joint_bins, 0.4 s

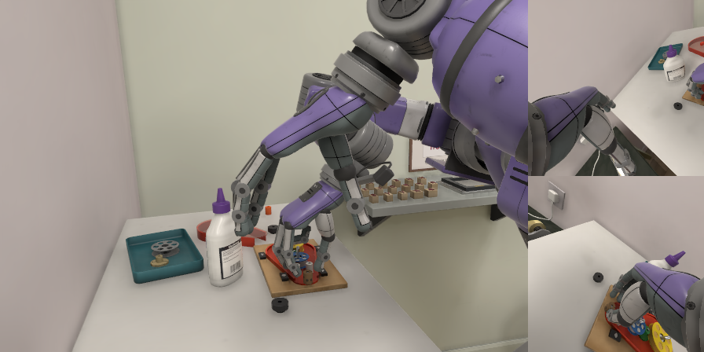R joints 139 19 -100 124 -116 82 -80, 438 47 944, 0 0 -100, 99 17 0, 22, tips 15 28 124, 24 66 125, 6 66 125, -10 40 65. L joints -43 105 112 118 91 -89 32, 458 285 1108, 0 0 -100, -98 20 0, 96, tips 15 12 123, 21 -106 124, 4 -106 125, -13 -107 122. Torso joints 348. Base. Camera 491 721 1261, 1 -97 -23, -100 0 -5

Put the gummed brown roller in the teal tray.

125 127 126 128 124 127 130 70 128 128 128 128 128 128 128 128 128 128 128 128 128 128 128 128 128 128 128 255 128 128 128 128 128 128 128 128 128 128 128 128 128 128 128 128
